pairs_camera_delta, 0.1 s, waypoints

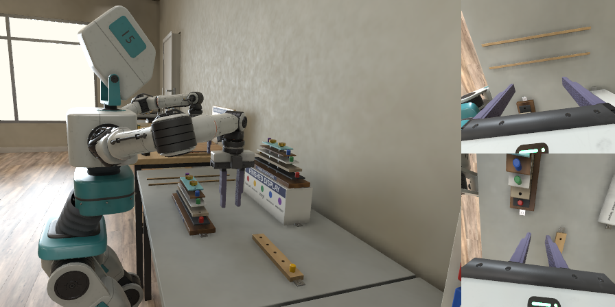R -1 156 987, -5 98 20, 94 -2 33, 39. L -176 -11 1537, -4 98 20, 94 -3 33, 128. Base. Camera 477, 4 -98 -20

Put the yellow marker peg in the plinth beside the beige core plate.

R: position x=+68 y=+33 z=-68 rotation rx=-0.7 ry=+0.0 rz=-0.3 | L: position x=+0 y=+0 z=+0 rotation rx=+0.5 ry=+0.2 rz=-0.4 | base forward=+0 left=+0 turn_left=+0.0
